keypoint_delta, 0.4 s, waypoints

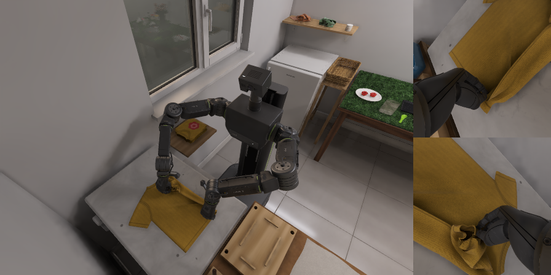R -226 965 549, 28 91 32, -60 42 -68, 0, tips 14 41 101, 20 50 105, 3 46 103, -10 43 102, -24 45 92. L -10 966 425, 28 91 32, 60 -42 68, 0, tips 13 -41 100, 17 -49 105, 2 -47 104, -10 -43 102, -23 -44 92. Base. Camera 1843, -2 72 69, 100 3 0

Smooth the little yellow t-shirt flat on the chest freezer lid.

R501496500505500508466517463t499474504i497513500m500517502r500517501l500518500 L501496501506501507466518462t500526504i501485500m501485501r500483501l499483501
